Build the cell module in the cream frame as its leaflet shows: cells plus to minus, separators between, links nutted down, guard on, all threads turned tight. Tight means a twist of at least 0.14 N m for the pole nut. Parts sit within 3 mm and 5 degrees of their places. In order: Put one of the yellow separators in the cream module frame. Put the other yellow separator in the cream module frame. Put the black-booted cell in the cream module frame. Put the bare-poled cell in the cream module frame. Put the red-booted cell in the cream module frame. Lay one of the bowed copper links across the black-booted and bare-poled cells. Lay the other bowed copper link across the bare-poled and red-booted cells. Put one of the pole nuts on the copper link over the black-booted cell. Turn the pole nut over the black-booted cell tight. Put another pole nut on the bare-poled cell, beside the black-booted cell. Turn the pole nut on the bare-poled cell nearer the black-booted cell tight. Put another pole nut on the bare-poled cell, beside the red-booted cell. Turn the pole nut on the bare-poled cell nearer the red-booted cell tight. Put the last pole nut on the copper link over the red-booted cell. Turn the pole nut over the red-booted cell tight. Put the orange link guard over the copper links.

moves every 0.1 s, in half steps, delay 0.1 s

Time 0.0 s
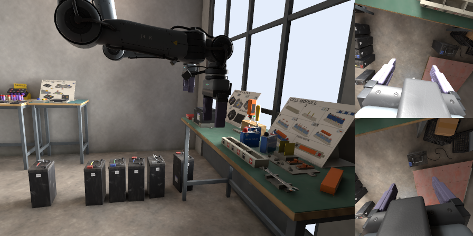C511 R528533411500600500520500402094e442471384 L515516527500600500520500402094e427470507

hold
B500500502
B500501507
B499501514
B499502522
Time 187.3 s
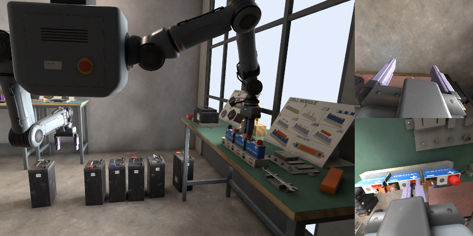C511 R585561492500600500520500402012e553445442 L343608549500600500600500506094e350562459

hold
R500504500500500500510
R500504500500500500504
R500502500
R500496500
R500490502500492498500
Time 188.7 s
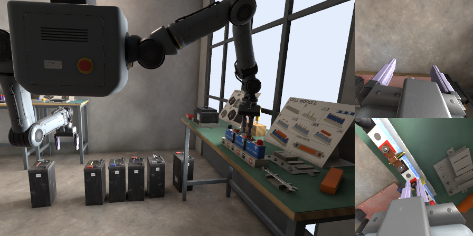C511 R583560494500600500600500501016e549436451 L343608549500600500600500506094e350561459

R492500497500384500500e483474532
R494500497500384500500e483474536
R495500495500384500500
R497498493500384500500
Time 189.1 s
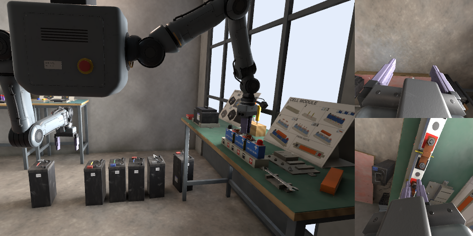C511 R582560493500600500561500579016e546430458 L343608549500600500600500506094e350561459

R497500492500384500500
R499502494500392500500
R501508496500434500500e492496525
R500510498500478500500
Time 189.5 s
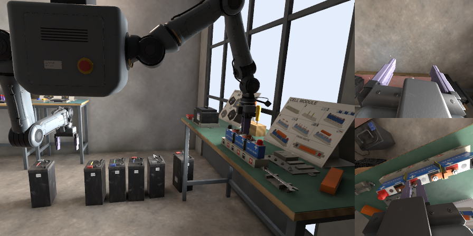C511 R581560492500600500484500599016e543428465 L343608549500600500600500506094e350561459

hold
R500502500500502500484
hold
hold
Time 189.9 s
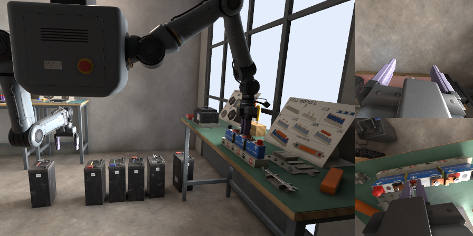C511 R581561491500600500480500598016e544429465 L343608549500600500600500506094e350561459

hold
hold
hold
R500500502500508500500
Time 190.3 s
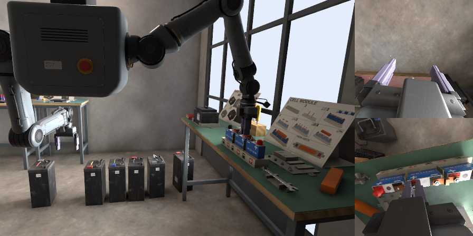C511 R581561491500600500481500598012e544429465 L343608549500600500600500506094e350561459

R501500504500548500500
R501500506500594500500
R503500507502612500500
R503500507502616500500e515518468
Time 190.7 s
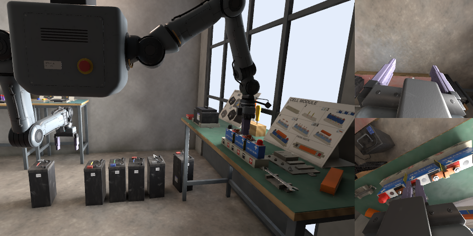C511 R582561492500600500529500596012e546431459 L343608549500600500600500506094e350562459

R505500507500616500500
R505502505500616500500
R508502503500616500500
R508500501500616500500
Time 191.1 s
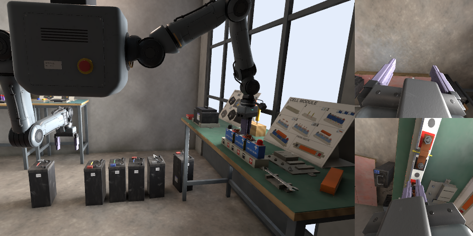C511 R583561493500600500593500537012e549436452 L343608549500600500600500506094e350561459

R508502499500616500500
R508502499500616500500e509520477
R507502497500616500500
R505502495500616500500
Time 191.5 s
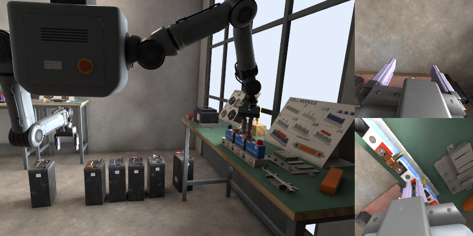C511 R584561493500600500587500451012e552441447 L343608549500600500600500506094e350561459

R505502495500616500500
R503502494500608500500
R501502496500566500500
R500502500500522500500
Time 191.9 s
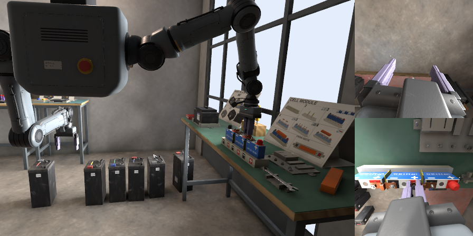C511 R585561492500600500523500403012e553445442 L343608549500600500600500506094e350561459

hold
hold
R500502500500498500510
R500502500500498500504
R500500500
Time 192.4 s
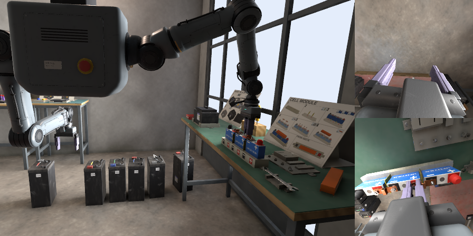C511 R585562492500600500519500402012e553445442 L343608549500600500600500506094e350561459

R500494500
R500488500500492500500
R499490504500450500500
R497498506500406500500
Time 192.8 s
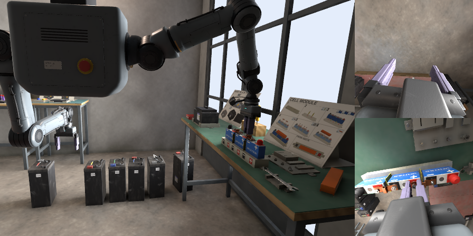C511 R585560492500600500536500407016e553444443 L343608549500600500600500506094e350561459

R495500507500386500500e492474527
R493500505502384500500e490472529
R493500503500384500500
R493500503500384500500
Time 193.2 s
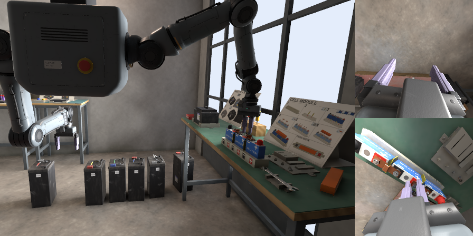C511 R584560493500600500595500468016e551438449 L343608549500600500600500506094e350561459

R492500501500384500500
R492500499500384500500
R494500497500384500500
R495498495500384500500e483476532
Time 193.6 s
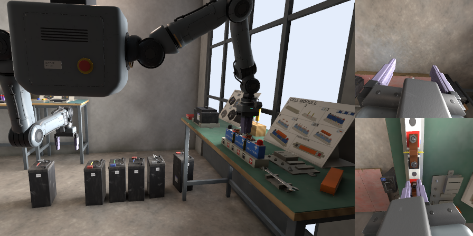C511 R582560493500600500584500554016e548433454 L343608549500600500600500506094e350561459

R495500493500384500500
R497500493500384500500
R497500493500384502500e485482536
R499500494500392502500
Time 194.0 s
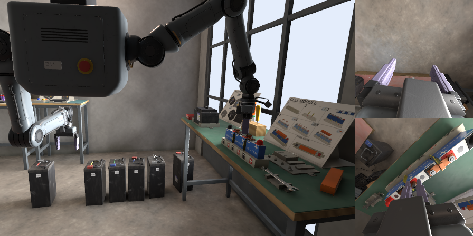C511 R581560492500600500510500600016e544429462 L343608549500600500600500506094e350561459

R501506496502434500500
R500510498502478500500
R500508500
R500504502500500500484
